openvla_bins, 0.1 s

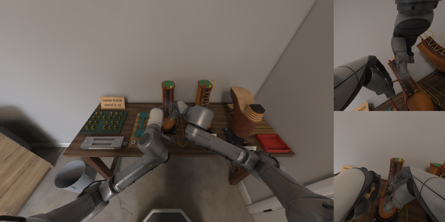R 14 21 622, -52 46 72, 4 -83 55, 5, tips 17 35 122, 18 66 124, 7 47 80, -11 43 71. L -28 22 628, 8 2 100, -2 100 -2, 0, tips 18 -42 123, 19 -57 124, 7 -48 70, -11 -46 62. Base. Head 0 42. Camera 618, 0 -74 -67

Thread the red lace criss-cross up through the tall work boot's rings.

140 127 136 114 129 127 12 128 128 128 128 128 128 128 128 128 128 128 128 129 127 134 121 123 126 0 128 128 128 128 128 128 128 128 128 128 128 128 128 128 128 128 128
